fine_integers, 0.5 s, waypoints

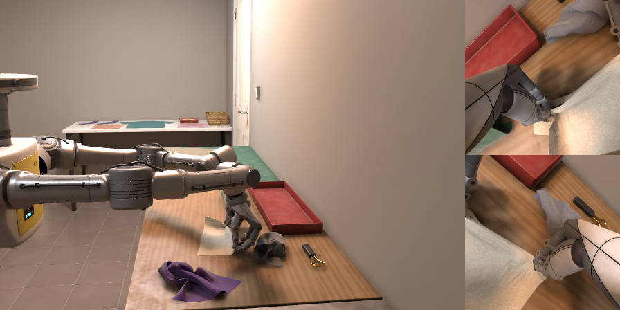R 757 -95 22, -37 -2 -93, 93 6 -37, 0, tips 18 47 134, 25 54 135, 6 53 135, -11 52 131. L 756 92 23, -37 1 -93, -93 3 37, 0, tips 18 -46 134, 24 -57 136, 7 -54 136, -12 -51 131. Base. Camera 601 -1314 571, 11 97 -21, 99 -11 1
75667,-9518,2178,-19547,-20828,3950,0,1797,4679,13353,2475,5413,13536,557,5302,13533,-1143,5158,13139,75579,9207,2272,19861,-20443,-3882,0,1773,-4553,13388,2380,-5664,13601,665,-5399,13610,-1166,-5082,13122,0,0,0

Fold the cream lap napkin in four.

76114,-9499,2233,-19557,-20824,3957,3465,1405,2439,13438,2463,7674,13524,650,7475,13472,-1147,7408,13113,75926,9183,2204,19879,-20442,-3907,4004,1396,-2232,13383,2512,-7989,13487,664,-8023,13487,-1171,-7815,13160,20,-101,0
